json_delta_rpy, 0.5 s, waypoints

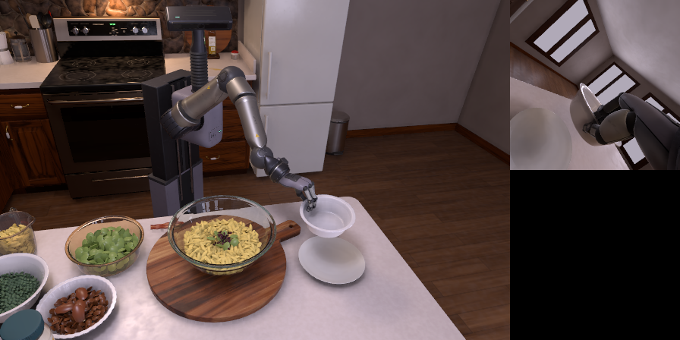R 654 -246 179, 50 -2 -87, 87 -7 50, 0, tips 13 33 103, 18 42 106, 5 41 105, -9 42 101. Camera 946 -1073 827, -43 73 -53, 85 53 4

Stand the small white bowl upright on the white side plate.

{"arm": {"position": {"x": 30.8, "y": 21.0, "z": -124.1}, "rotation": {"roll": -1.3, "pitch": -0.1, "yaw": -6.5}, "thumb": {"thumb_x": -0.7, "thumb_y": 34.0, "thumb_z": -21.0}, "index": {"index_x": -3.1, "index_y": -27.7, "index_z": -16.9}, "middle": {"middle_x": -0.6, "middle_y": -9.4, "middle_z": -5.4}, "ring": {"ring_x": 0.4, "ring_y": -4.3, "ring_z": -2.2}}}
